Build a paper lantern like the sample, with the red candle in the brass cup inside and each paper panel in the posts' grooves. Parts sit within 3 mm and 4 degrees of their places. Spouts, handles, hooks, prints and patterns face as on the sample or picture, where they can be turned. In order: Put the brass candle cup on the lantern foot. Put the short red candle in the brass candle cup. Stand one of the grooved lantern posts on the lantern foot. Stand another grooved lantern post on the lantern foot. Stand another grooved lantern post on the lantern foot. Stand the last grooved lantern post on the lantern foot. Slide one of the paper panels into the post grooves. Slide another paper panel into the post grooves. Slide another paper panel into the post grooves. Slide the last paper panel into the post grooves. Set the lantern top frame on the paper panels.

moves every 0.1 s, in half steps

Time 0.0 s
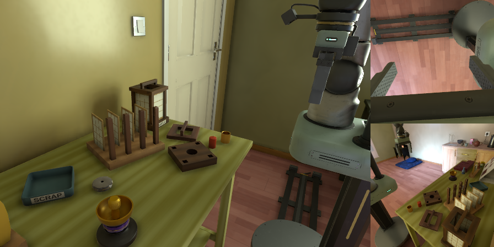C524 R573536373500600500549500587110e626444438

hold
B500503500
B500511500
B500522500
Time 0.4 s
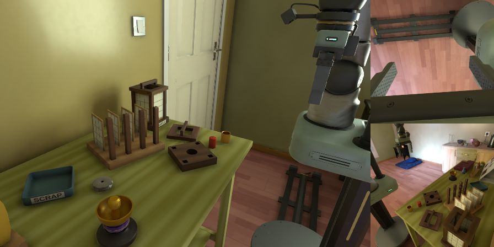C524 R572536372500600500549500587110e625444436

B500533500
B500542500
B500550500
B501557500
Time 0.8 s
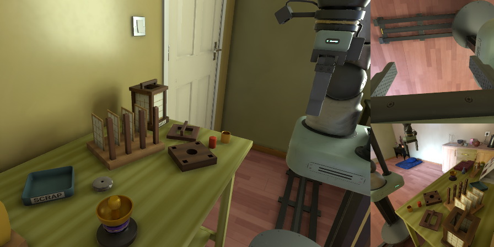C524 R561536353500600500549500587110e617444421

B501562501
B500565501
B500566500
B500565500
